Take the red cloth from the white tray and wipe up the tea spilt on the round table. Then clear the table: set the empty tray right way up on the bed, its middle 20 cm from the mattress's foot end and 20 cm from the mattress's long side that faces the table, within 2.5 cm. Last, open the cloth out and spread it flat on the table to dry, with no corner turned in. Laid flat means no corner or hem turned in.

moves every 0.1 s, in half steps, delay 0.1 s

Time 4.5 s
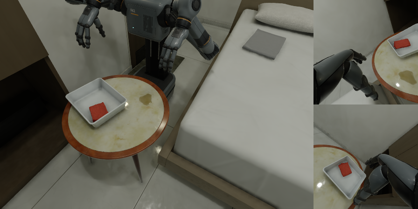C550 R427594427500600500450500413096t517487622i529606624m506607625r482607621e381572512 L516601397500600500550500587096t517513622i529394623m506393625r482393621e579619452

hold
E490499
E465497
E433495
E406493
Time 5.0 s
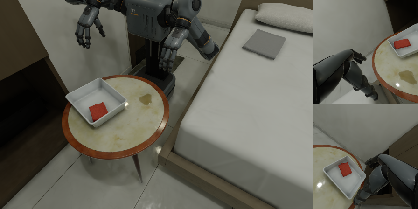C550 R427594427500600500450500413096t517487622i529606624m506607625r482607621e381572512 L516601397500600500550500587096t517513622i529394623m506393625r482393621e579619452

E397492
E408493
E438495
hold
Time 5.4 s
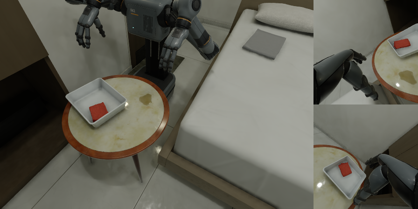C550 R427594427500600500450500413096t517487622i529606624m506607625r482607621e381572512 L516601397500600500550500587096t517513622i529394623m506393625r482393621e579619452

hold
hold
hold
hold
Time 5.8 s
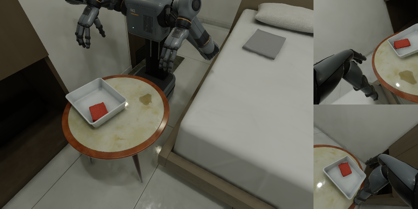C550 R427594427500600500450500413096t517487622i529606624m506607625r482607621e381572512 L516601397500600500550500587096t517513622i529394623m506393625r482393621e579619452

hold
hold
R500492500e500492500 L500492500e500492500
R500476500e500476500 L500476500e500476500
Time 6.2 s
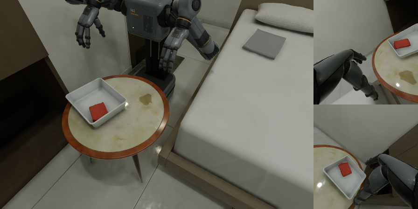C550 R427594427500600500450500413096t517487622i529606624m506607625r482607621e381572512 L516601397500600500550500587096t517513622i529394623m506393625r482393621e579619452

R500462502e500462500 L500462500e500462500
R500456502e500458500 L500456502e500458500
R500460500e500460500 L500460502e500460500
R500472500e500470500 L500472500e500470502
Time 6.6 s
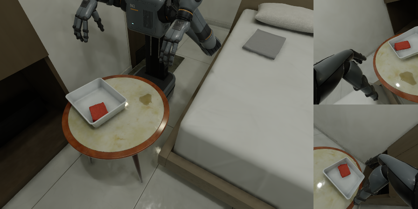C550 R427586427500600500450500413096t517487622i529606624m506607625r482607621e381565512 L516592397500600500550500587096t517513622i529394623m506393625r482393621e579611452

R500486500 L500488500
hold
hold
hold
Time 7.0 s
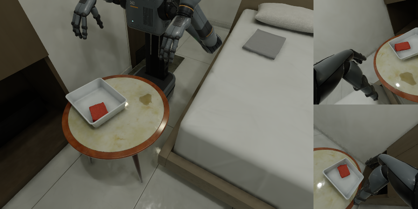C550 R427583427500600500450500413096t517487622i529606624m506607625r482607621e381561512 L516590397500600500550500587096t517513622i529394623m506393625r482393621e579608452

L500498500
L492504499500502500500t500497501i500503501m500503500r500503500e504494502
R500500500 L459526494498508502500t500496501i500504501m500505500r500505500e511490507
L426550490496514504500t500496501m500505500r500505500e504496504
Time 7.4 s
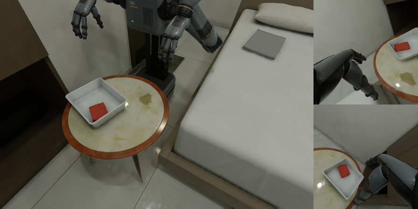C550 R427583427500600500450500413096t517487622i529606624m506607625r482607621e381561512 L514591397500600500551500586096t517512622i529396624m506395625r482395621e580607452

L412560489494516505500i500503501m500501500r500503500
L408562490494516505500t500498500m500502500
L408564490495516507500i500501500r500501500e466530484
L410564488495518507500e458540482
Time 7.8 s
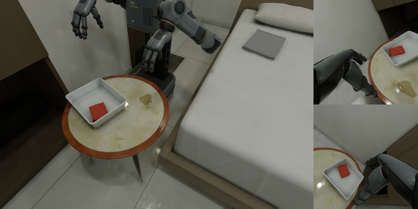C550 R427583427500600500450500413096t517487622i529606624m506607625r482607621e381561512 L496604395497600497561504579093t517507623i529399625m506398625r483399621e578608451

L410562488495518507500e456538485
L408562490495518507500
L408562490495516507500
L408562488495516507500
